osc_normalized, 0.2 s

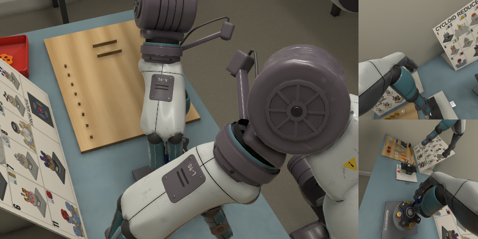R 648 60 935, -1 -1 -100, 50 87 -1, 14, tips 21 40 153, 34 74 155, 9 76 154. L 734 276 1048, 0 0 -100, -100 0 0, 119, tips 22 14 152, 30 -130 154, 6 -130 154. Camera 824 529 1538, -27 -65 -72, -93 37 1

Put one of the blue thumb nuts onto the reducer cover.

[-0.008, 0.010, 0.001, -0.005, 0.002, -0.396, 0.99, 0.000, 0.000, 0.000, 0.000, 0.000, 0.000, 0.000, 0.000, 0.000, 0.000, 0.001, 0.000, 0.000, 0.000, 0.000, -1.00, 0.000, 0.000, 0.000, 0.000, 0.000, 0.000, 0.000, 0.000, 0.000]
